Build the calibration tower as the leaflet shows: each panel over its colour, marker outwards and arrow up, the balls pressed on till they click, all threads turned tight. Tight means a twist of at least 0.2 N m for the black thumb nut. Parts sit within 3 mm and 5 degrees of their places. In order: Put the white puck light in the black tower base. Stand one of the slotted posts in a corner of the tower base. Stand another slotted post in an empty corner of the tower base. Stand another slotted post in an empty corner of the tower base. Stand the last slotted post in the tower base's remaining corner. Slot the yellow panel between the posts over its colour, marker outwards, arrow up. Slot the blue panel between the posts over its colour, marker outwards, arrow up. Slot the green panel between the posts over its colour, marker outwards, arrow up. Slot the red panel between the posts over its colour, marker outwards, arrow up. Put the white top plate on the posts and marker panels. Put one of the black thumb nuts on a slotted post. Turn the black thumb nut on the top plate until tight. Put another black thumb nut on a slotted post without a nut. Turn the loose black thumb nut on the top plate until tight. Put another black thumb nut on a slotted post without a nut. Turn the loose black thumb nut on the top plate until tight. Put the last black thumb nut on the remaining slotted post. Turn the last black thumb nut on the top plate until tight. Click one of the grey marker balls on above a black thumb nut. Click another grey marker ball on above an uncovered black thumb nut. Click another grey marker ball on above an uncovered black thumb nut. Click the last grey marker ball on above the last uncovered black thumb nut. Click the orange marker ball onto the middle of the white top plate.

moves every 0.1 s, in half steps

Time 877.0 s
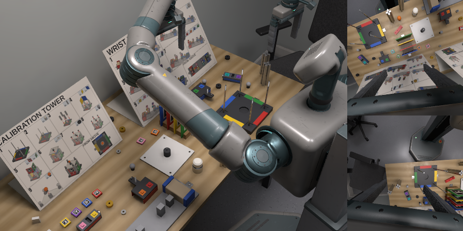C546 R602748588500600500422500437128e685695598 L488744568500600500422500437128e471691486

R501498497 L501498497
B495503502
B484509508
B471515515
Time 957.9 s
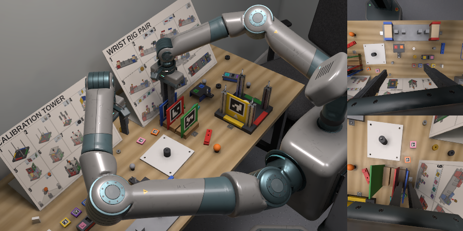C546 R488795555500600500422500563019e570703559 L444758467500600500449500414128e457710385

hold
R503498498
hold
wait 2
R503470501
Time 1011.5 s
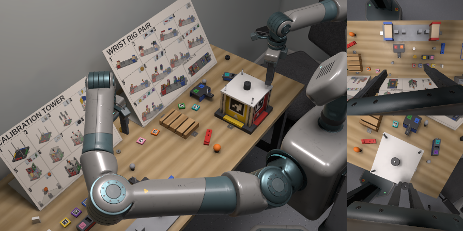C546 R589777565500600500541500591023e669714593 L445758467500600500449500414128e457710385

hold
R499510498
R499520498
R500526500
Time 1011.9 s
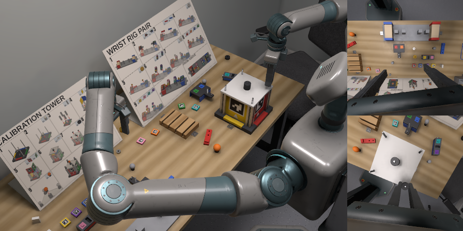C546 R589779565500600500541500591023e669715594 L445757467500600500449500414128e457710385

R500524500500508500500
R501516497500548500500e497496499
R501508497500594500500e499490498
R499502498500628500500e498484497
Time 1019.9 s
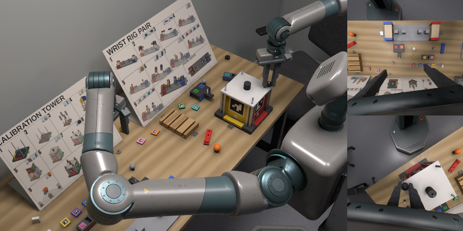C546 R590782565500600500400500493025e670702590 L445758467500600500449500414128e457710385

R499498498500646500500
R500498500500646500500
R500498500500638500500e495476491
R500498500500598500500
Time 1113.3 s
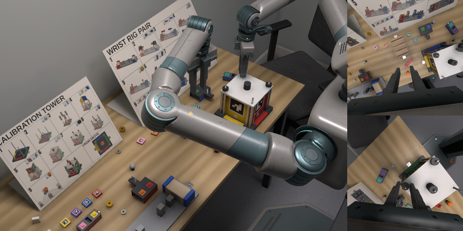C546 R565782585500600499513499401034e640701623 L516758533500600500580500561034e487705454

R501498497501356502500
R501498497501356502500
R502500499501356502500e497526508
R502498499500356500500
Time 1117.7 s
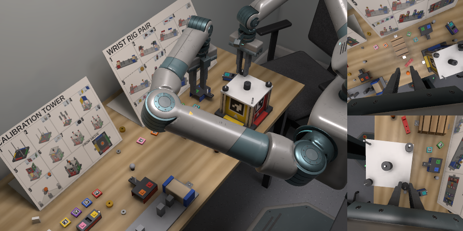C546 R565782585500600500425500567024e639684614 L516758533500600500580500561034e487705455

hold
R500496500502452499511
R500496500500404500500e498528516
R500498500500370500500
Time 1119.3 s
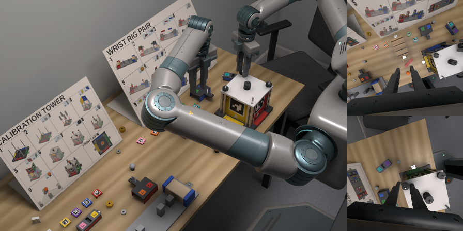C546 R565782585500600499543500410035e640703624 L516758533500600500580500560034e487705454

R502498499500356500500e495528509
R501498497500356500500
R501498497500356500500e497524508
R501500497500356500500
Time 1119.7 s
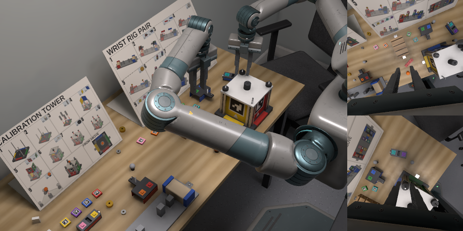C546 R565782585501600500598499482035e639708625 L516758533500600500580500560034e487705454

R502498499501356502500e496524506
R501498497501356502500
R502498499500354500500
R501498497500354500500e493526505
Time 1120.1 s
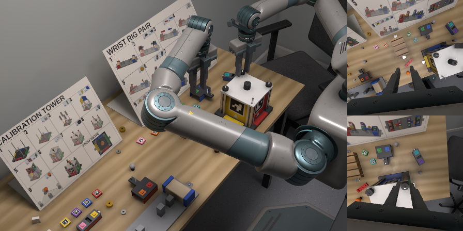C546 R565782585500600500585500553035e639712626 L516758533500600500580500560034e487705454

R501498497500356500500
R501498497500356500500e495522504
R501498497500370500479
R502498499500448500500e498506501
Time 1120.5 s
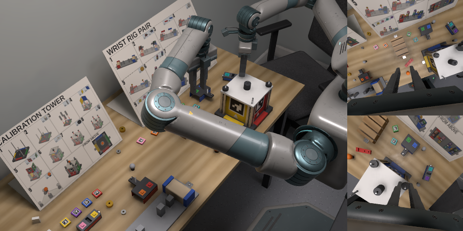C546 R565782585500600500518500598025e638716627 L516758533500600500580500561034e487705454

R503500501500540500500
R500500500500606500500e500480496
R500500500500636500500
R502500499500644500500
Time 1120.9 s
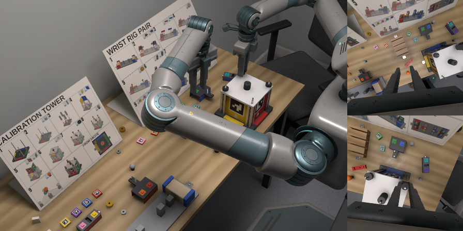C546 R565782585500600500561500579025e639713627 L516758533500600500580500561034e487705454

R502500499500646500500e500478494
R502500499500646500500
R502498499500646500500
R502498499500646500500e500478494
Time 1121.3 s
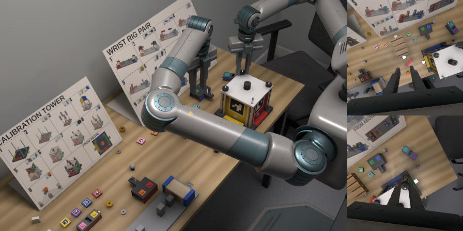C546 R565782585500600500600500506025e639710626 L516758533500600500580500561034e487705455

R500498500500646500500
R500498500500646500500
R500498500500646500500e501472491
R500498500500646500500
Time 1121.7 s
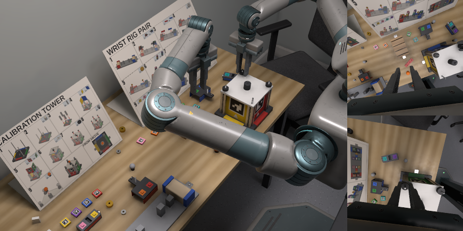C546 R565782585500600500570500429025e640706625 L516758533500600500580500560034e487705455

R500498500500644500500
R500498500500644500500e498474490
R500498500500644500500
R500498500500646500500e497468486
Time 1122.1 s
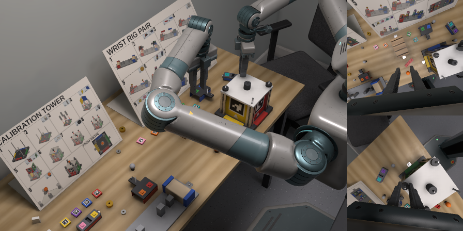C546 R565782585500600500494500400025e640701623 L516758533500600500580500561034e487705455

R500498500500646500500
R500498500500646500500
R500498500500644500500e494468485
R501498502500644500500
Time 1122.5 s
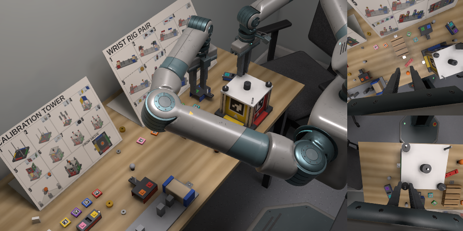C546 R565782585500600500421500438025e640696621 L516758533500600500580500561034e487705455

R501498502500644500500e494464481
R501498502500646500500
R501498502500646500500
R501498502500646500500e491462478
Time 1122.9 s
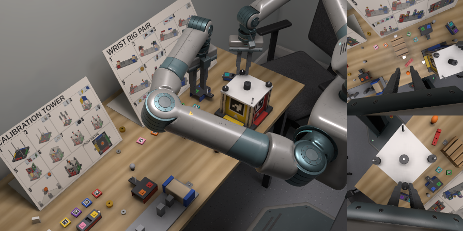C546 R565782584500600500402500518025e640690618 L516758533500600500580500561034e487705454

R501498502500638500500
R501498502500598500500
hold
R501498502502520499500
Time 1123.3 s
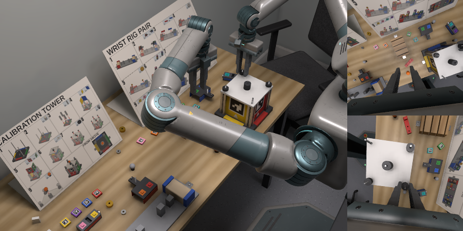C546 R565782585500600500424500565025e639685615 L516758533500600500580500561034e487705455

hold
hold
hold
hold
R501498502500452500510
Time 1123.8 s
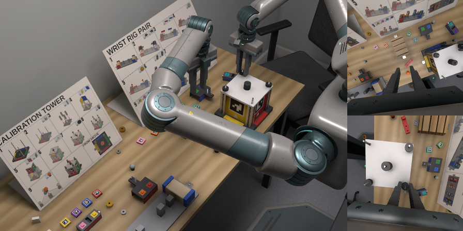C546 R565782585500600500426500567025e639685615 L516758533500600500580500561034e487705455

R501498502500404500500e500528515
R501498502500370500500
R501498497500358500500
R501498497500356500500e497538519
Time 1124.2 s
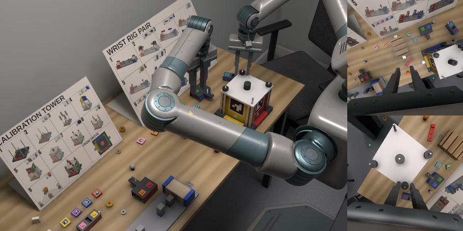C546 R565782585500600500401500510035e640690618 L516758533500600500580500560034e487705455

R501498497500356500500
R501498497500356500500
R501498497500356500500e496536517
R502498499500354500500
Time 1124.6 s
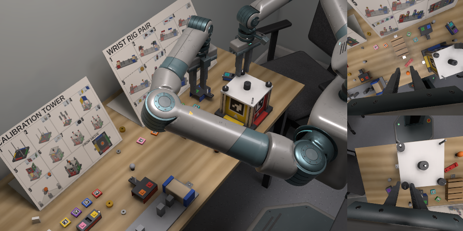C546 R565782585500600500426500432035e640696621 L516758533500600500580500560034e487705454

R502498499500354500500e496530512
R504500499500356500500
R501498497501356502500
R501500497501356502500e496530510
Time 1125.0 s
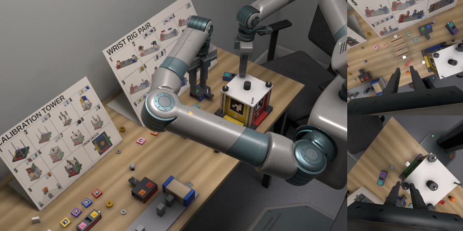C546 R565782585500600499491499400035e640701623 L516758533500600500580500561034e487705454

R501498497501356502500
R502498499502356499500
R502498499502356499500e492528507
R501500497500354500500
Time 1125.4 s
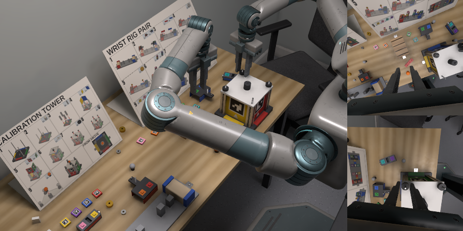C546 R565782585500600500569500427035e640706625 L516758533500600500580500561034e487705454

R501498497500354500500e496524506
R501498497500356500500
R502498499500356500500e493522505
R501498497500356500500
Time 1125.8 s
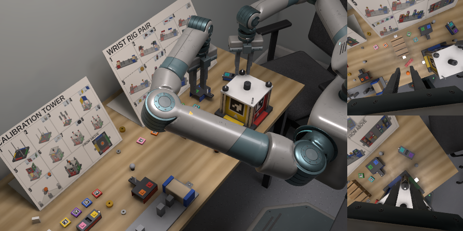C546 R565782585501600500599500514035e639710626 L516758533500600500580500561034e487705454

R502498499500356500500
R501498497501354502500e495522504
R501500497500354500500
R501498497500356500500
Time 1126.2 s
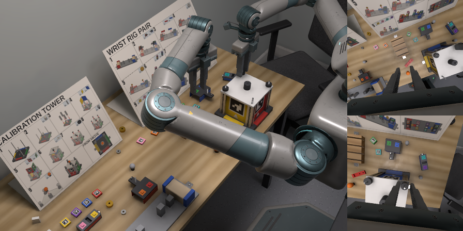C546 R565782585500600500564500577035e639714627 L516758533500600500580500560034e487705454

R499498498500372500478e495520504
R500498500500448500500
R501498502500538500500
R500498500500604500500e501486497
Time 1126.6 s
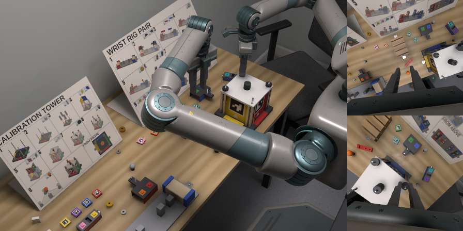C546 R565782585500600500512500599024e638716627 L516758533500600500580500561034e487705454

R500498500500634500500
R500498500500642500500e502476495
R500498500500646500500
R500498500502646499500
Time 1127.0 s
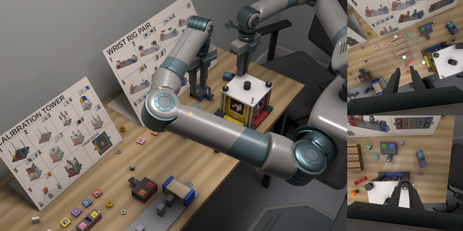C546 R565782585501600499575500566024e639712626 L516758533500600500580500561034e487705455

R500498500502646499500e500476494
R500498500502646499500
R500498500502646499500
R500498500502646499500e499474492
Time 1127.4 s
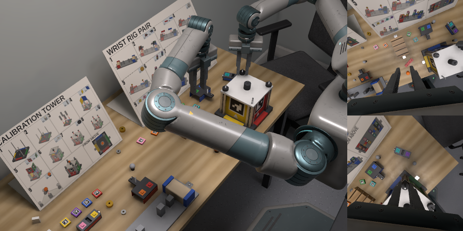C546 R565782585500600499597500478024e640709626 L516758533500600500580500560034e487705455

R500498500502646499500
R500498500502646499500e498470490
R500498500502646499500
R500498500500646500500e498472490
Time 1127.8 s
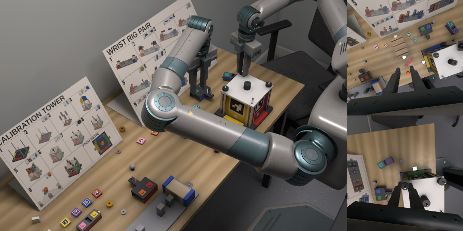C546 R565782585500600500549500413024e640704624 L516758533500600500580500560034e487705455

R500498500500646500500
R500498500500646500500e500470489
R500498500500646500500
R500498500500646500500
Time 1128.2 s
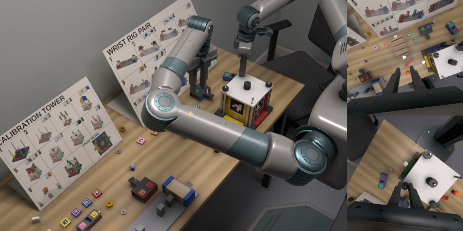C546 R565782585500600500468500405024e640699622 L516758533500600500580500561034e487705455

R500498500500646500500e496468484
R500498500500646500500
R500498500500646500500
R500498500502646499500e495464483
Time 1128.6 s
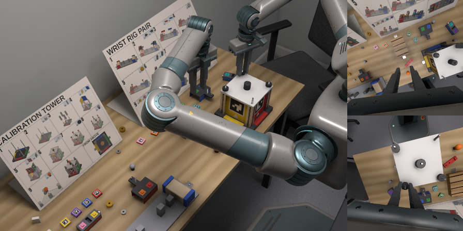C546 R565782585500600500408500461024e640694620 L516758533500600500580500561034e487705455

R500498500502644499500
R500498500502644499500e494460479
R500498500502636499500
R500498500502596499500
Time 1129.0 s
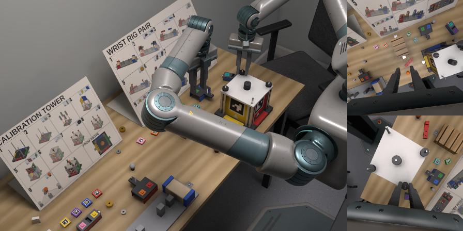C546 R565782585500600500409500541024e639688617 L516758533500600500580500560034e487705455

R500498500502552499500
hold
R500498500501508502500
hold
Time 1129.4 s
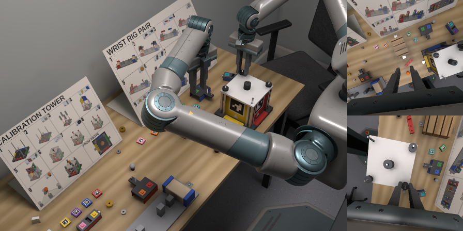C546 R565782585501600500420500560023e639686616 L516758533500600500580500561034e487705455

hold
hold
R500498500500458500511e498510505
R500498500500414500500
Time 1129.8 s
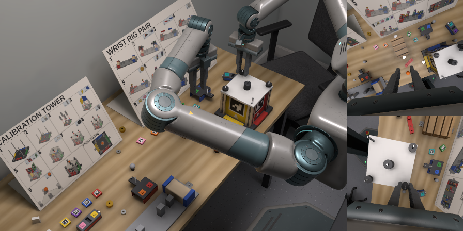C546 R565782585500600500418500557034e639686616 L516758533500600500580500561034e487705455

R502498499500380500500
R501498497500370500500e502536521
R501498497500366500500
R501498497500380500479
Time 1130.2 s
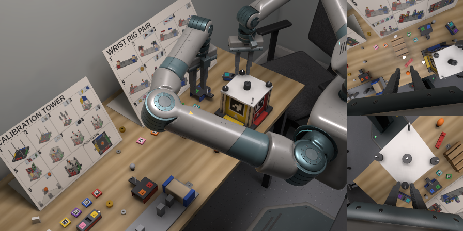C546 R565782585500600500401500488034e640692619 L516758533500600500580500560034e487705454

R501498497500454500500e498512505
R502498499500536500500
R502498499500598500500
R502498499500618500500e496470484
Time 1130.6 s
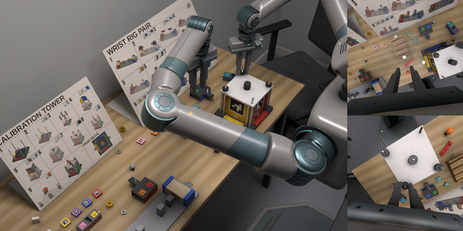C546 R565782585500600500401500487024e640692619 L516758533500600500580500561034e487705454

R501498497500590500500
hold
hold
hold
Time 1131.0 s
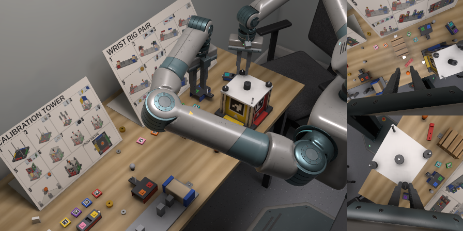C546 R565782585500600500403500524024e640689617 L516758533500600500580500561034e487705455

hold
hold
R500498500501504502511
hold
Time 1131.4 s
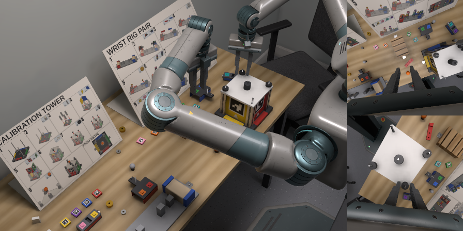C546 R565782585500600500403500525034e640689617 L516758533500600500580500560034e487705455

hold
R501498497500502500500
hold
hold
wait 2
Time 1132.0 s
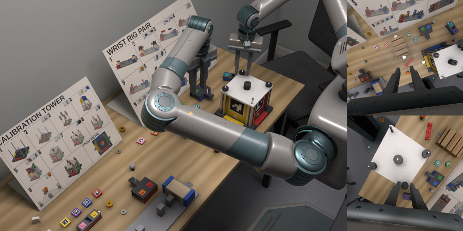C546 R565782585500600500403500526035e640689617 L516758533500600500580500561034e487705454

R509498527501484502500
R516498556500466504500
R522498588501446508500
R525498606500436511503
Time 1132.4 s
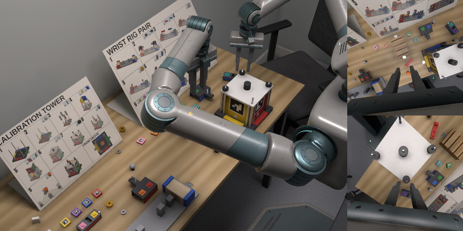C546 R567782592498600500401498510035e646693621 L516758533500600501580500561034e487705454

R524496618503430512500e582552532
R521496621504428511500e571550526
R515498623506426510500e556548521
R507498624507426512503e548546517
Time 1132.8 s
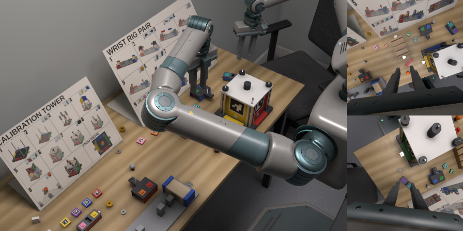C546 R570782613491600498405491469038e660701626 L516758533500600500580500561034e487705454

R498496624507426512500
R492496624510426513500
R479496620512426513500
R466498619513426512500
